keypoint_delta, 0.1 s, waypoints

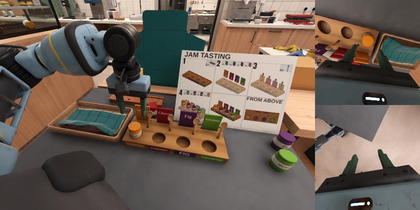R 386 254 -140, 1 100 1, 90 -1 43, 60. L -80 278 324, -1 100 0, -98 -1 19, 60. Base. Head 40 38. Camera 418, 0 62 79, 100 0 0

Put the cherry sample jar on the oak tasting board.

R499500500501500501501499501 L513496527499501471500501528 B499500500 E497500
